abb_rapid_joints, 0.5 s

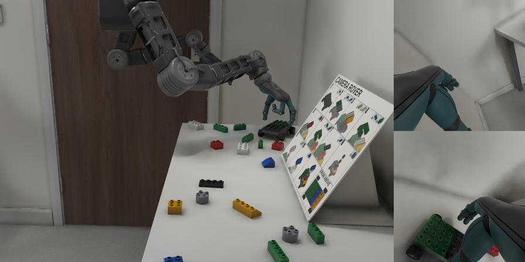R joints 22 24 -43 97 -4 -89 77, 539 -189 64, 0 0 -100, 79 -61 0, 84, tips 15 -3 125, 24 96 126, 6 97 126, -10 40 66. L joints -27 11 -4 139 1 -74 11, 361 232 121, 1 0 -100, -100 0 -1, 96, tips 15 12 123, 21 -106 124, 4 -106 125, -13 -107 122. Torso joints 385. Base. Camera 158 -1616 449, 6 96 -29, 100 -6 1
T_ROB_R: MoveAbsJ [21.9,24.0,-42.9,96.9,-4.0,-89.3,77.5], vmax, fine, tool0;
T_ROB_R: g_MoveTo 84.1;
T_ROB_R: Set_thumb [15.3,-2.6,124.5];
T_ROB_R: Set_index [23.7,96.4,125.6];
T_ROB_R: Set_middle [6.4,96.6,125.6];
T_ROB_R: Set_ring [-9.9,40.2,66.0];
T_ROB_L: MoveAbsJ [-27.4,10.9,-3.6,138.9,1.2,-73.8,11.1], vmax, fine, tool0;
T_ROB_L: g_MoveTo 96.0;
T_ROB_L: Set_thumb [15.0,12.0,123.1];
T_ROB_L: Set_index [21.1,-105.7,124.2];
T_ROB_L: Set_middle [4.0,-106.2,125.3];
T_ROB_L: Set_ring [-12.6,-106.9,121.5];
Set_torso [384.9];
Set_base [0.0,0.0,0.0];

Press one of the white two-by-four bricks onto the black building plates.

T_ROB_R: MoveAbsJ [14.4,24.8,-46.2,112.2,-9.5,-102.9,85.9], vmax, fine, tool0;
T_ROB_R: g_MoveTo 84.4;
T_ROB_R: Set_thumb [15.3,-3.3,124.5];
T_ROB_R: Set_index [23.6,96.6,125.6];
T_ROB_R: Set_middle [6.3,96.8,125.6];
T_ROB_R: Set_ring [-9.9,40.1,65.6];
T_ROB_L: MoveAbsJ [-27.3,10.9,-3.6,138.9,1.2,-73.8,11.1], vmax, fine, tool0;
Set_base [0.1,0.0,0.0];
